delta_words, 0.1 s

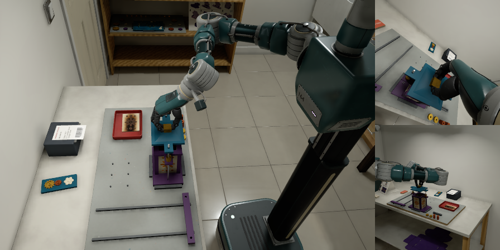R -25 680 656, 1 100 1, -99 1 -10, 21, tips 15 29 124, 24 64 125, 6 64 125, -10 43 56, -22 42 51. Base. Camera 916, 4 71 70, 100 -6 0

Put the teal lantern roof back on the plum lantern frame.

R right 1 down 24 close 15t501518495i499491497m500490496r500500500l500500500
